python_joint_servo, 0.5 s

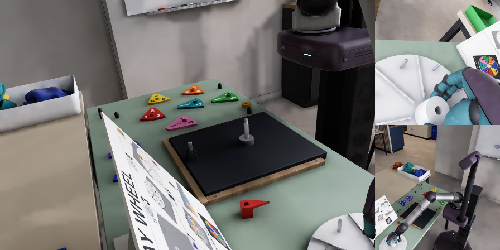R joints -63 66 1 64 134 -20 -118, 406 611 38, 0 0 -100, 77 64 0, 34, tips 15 21 124, 24 71 125, 6 71 125, -10 41 57, -22 41 52. Torso joints 719. Base. Camera 758 813 448, -25 -86 -45, -93 34 -12
arm.servo_j([-1.092, 1.160, 0.013, 1.118, 2.343, -0.350, -2.057])
arm.gripper.move(0.034)
arm.move_thumb(0.015, 0.021, 0.124)
arm.move_index(0.024, 0.071, 0.125)
arm.move_middle(0.006, 0.071, 0.125)
arm.move_ring(-0.010, 0.041, 0.057)
arm.move_little(-0.022, 0.041, 0.052)
torso.move(0.719)
base.move(0.000, 0.000, 0.000)

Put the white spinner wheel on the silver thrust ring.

arm.servo_j([-1.054, 1.003, 0.055, 1.229, 2.369, -0.393, -2.119])
arm.gripper.move(0.020)
arm.move_thumb(0.017, 0.049, 0.116)
arm.move_index(0.022, 0.057, 0.122)
arm.move_middle(0.006, 0.057, 0.121)
arm.move_ring(-0.010, 0.042, 0.056)
arm.move_little(-0.022, 0.042, 0.051)
torso.move(0.720)
